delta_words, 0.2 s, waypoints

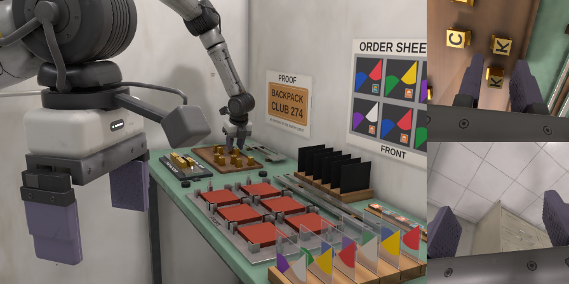R -105 156 338, 0 100 0, -35 0 -94, 94. L 73 399 1489, -13 94 32, 93 0 37, 32. Base. Camera 1326, 0 25 97, 100 2 0

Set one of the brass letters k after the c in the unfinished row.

L right 1 down 3 tipaway 0 B500500500
